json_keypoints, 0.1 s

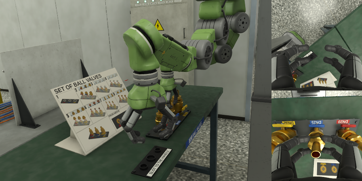R 301 99 88, -1 0 -100, 0 100 0, 26, tips 19 -23 130, 18 19 130, -18 20 130, -18 -21 130. L 134 642 220, 0 0 -100, 67 74 0, 37, tips 19 27 130, 18 -26 131, -18 -26 130, -18 26 131. Base. Camera -140 1168 532, 48 -83 -29, -87 -48 -8
{"right": {"points": [302.0, 99.2, 208.0, 301.3, 76.0, 88.1, 301.3, 121.9, 88.0], "thumb": [18.7, -22.8, 129.7], "index": [18.4, 19.0, 130.2], "middle": [-18.4, 19.7, 130.0], "ring": [-18.4, -20.7, 130.2]}, "left": {"points": [134.0, 642.6, 340.3, 153.1, 663.1, 220.2, 114.9, 620.9, 220.4], "thumb": [18.7, 26.5, 130.4], "index": [18.4, -26.4, 130.6], "middle": [-18.4, -26.2, 130.1], "ring": [-18.4, 26.4, 130.8]}, "base": [0.0, 0.0, 0.000]}

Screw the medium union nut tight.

{"right": {"points": [302.0, 97.8, 208.6, 293.3, 84.3, 88.6, 308.9, 111.4, 88.5], "thumb": [18.4, -15.9, 126.1], "index": [18.4, 5.7, 123.3], "middle": [-18.4, 5.5, 123.3], "ring": [-18.4, -7.2, 123.5]}, "left": {"points": [133.8, 642.3, 340.4, 152.9, 662.9, 220.3, 114.7, 620.7, 220.5], "thumb": [18.7, 25.7, 130.1], "index": [18.4, -26.5, 130.6], "middle": [-18.4, -26.3, 130.0], "ring": [-18.4, 26.1, 130.7]}, "base": [0.1, -0.1, 0.000]}
